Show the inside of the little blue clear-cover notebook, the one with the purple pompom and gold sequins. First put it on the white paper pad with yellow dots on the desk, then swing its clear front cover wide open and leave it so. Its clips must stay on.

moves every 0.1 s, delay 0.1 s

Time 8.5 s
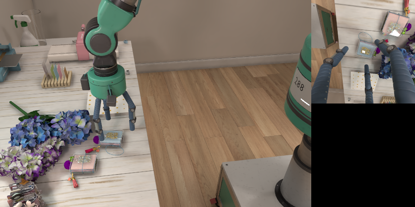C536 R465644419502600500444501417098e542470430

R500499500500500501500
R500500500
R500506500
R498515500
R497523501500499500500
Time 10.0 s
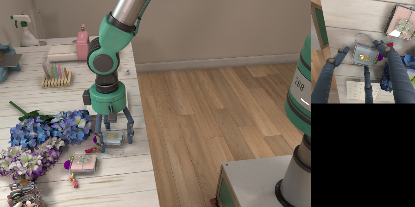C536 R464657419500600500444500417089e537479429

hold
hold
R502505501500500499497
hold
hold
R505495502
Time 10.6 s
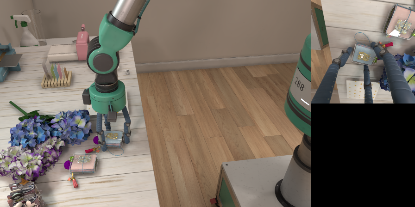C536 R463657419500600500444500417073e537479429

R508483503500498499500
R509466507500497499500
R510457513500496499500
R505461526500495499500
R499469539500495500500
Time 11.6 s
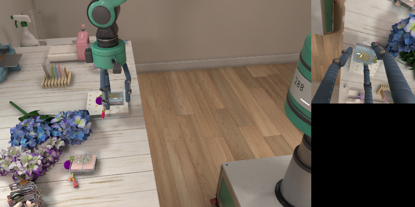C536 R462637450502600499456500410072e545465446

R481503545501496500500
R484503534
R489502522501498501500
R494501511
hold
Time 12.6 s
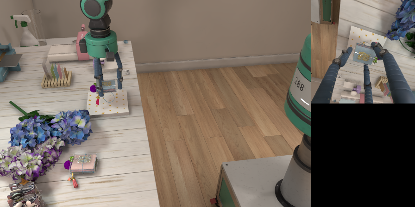C536 R454638468501600500461500408072e540471457

hold
hold
hold
hold
hold
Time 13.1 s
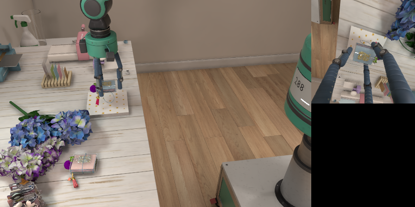C536 R454638468501600500461500408072e540471457

hold
hold
hold
hold
hold
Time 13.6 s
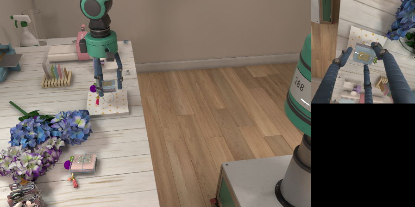C536 R454638468501600500461500408072e540471457

hold
hold
hold
hold
hold
hold
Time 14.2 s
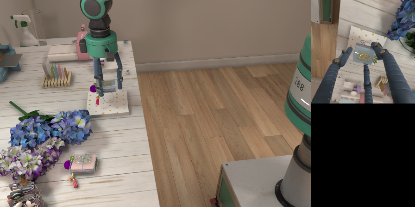C536 R454638468501600500461500408072e540471457

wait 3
R502507505
R503514510
R505522515
R505524517
R505523514
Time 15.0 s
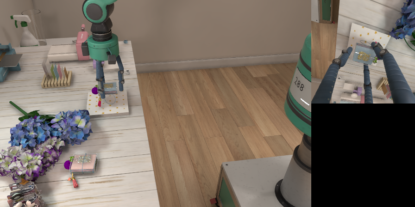C536 R455643472501600500461500408072e539474460

R503518508
R501512503
R501510502500500500519
R501507501
hold
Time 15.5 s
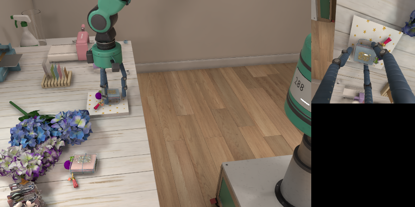C536 R457653476502600500461500408073e536480463

R500500500
hold
hold
hold
R501496501494500500500
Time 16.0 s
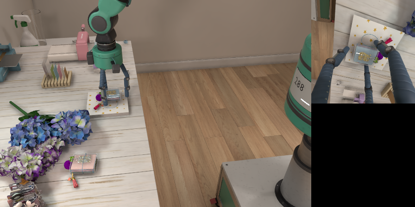C536 R457653476501600500461500408092e536481463

R502492502487500500500
R502490503483500499500
R502490502481500498500
R502490502480500497500
R503490503479500497500
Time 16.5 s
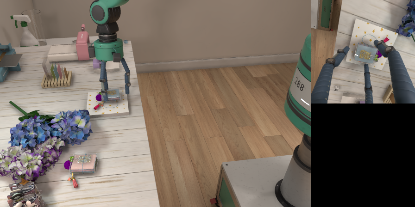C536 R457650477503598479461481410092e537481472

R502490502481500498500
R502492503483500498500
R501495502489500499500
hold
hold
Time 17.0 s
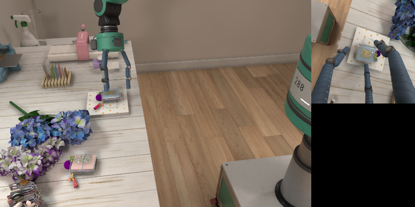C536 R458645478506587451460457419092e536488484

hold
R501500498500497500500
R502499496500494500500
R502497496
R501496497
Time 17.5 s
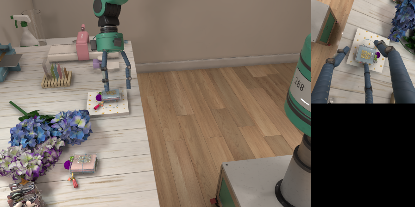C536 R459645477508586450463456418092e536489484

R500493498
R500491499
R501487497
R501484494
R502482489
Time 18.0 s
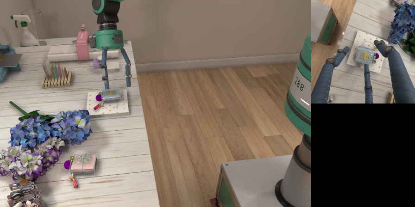C536 R459641476508587451464456417092e537486483

R503481486
R504482481
R505487477
R505493474
R505498473
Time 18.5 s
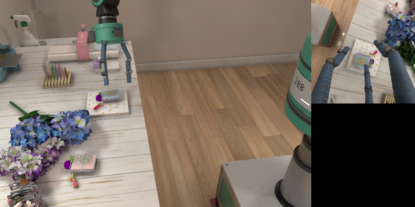C536 R461633468508587451464456417092e540478477

R504505475
R505510476
R504515481
R503515487
R502511493
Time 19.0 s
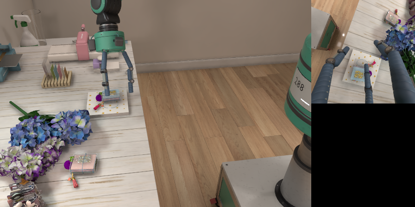C536 R463636455509587451464457417092e540477471

R500504497500500500500
hold
hold
R502492502500500500511
R504483504500500500524
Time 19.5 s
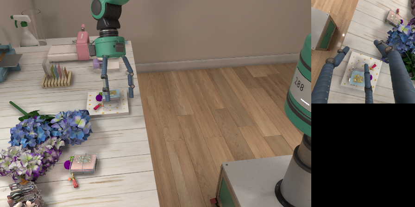C536 R463639453509587451464457417092e539479470

R505472506
R507466507500500500536
R508462507
R508463507
R506472506
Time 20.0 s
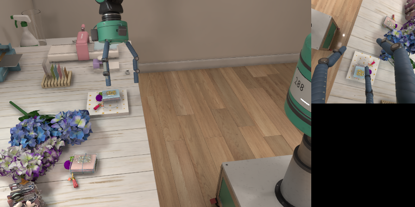C536 R466624456508587451464456417121e546468470

R504481504
R502491502
hold
hold
hold
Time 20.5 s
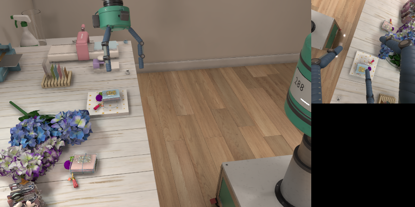C536 R468616458508587451464457417128e550462470

hold
hold
hold
hold
hold
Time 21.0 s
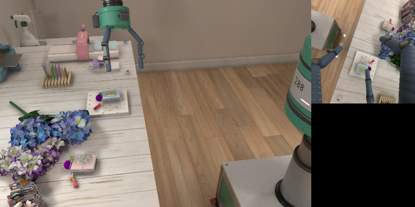C536 R468616458509587451464457417128e550462470

hold
hold
hold
hold
hold
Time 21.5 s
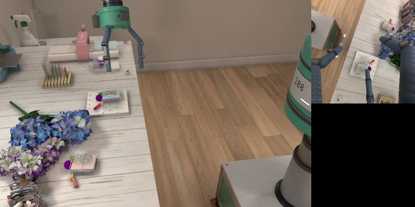C536 R468616458509587451464457417128e550462470

done
